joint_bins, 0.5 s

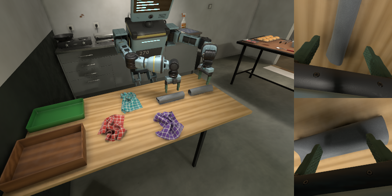R joints 105 4 -87 66 -101 88 -113, 561 11 73, 1 0 -100, 9 100 0, 87. L joints 105 41 -80 80 -97 92 -52, 585 278 111, -1 -2 -100, -100 0 1, 88. Torso joints 422. Base. Camera 1370 -480 681, -76 26 -59, 35 94 -4

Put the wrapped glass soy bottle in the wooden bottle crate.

128 130 135 124 131 132 188 203 122 131 132 124 133 119 121 203 128 128 128 128
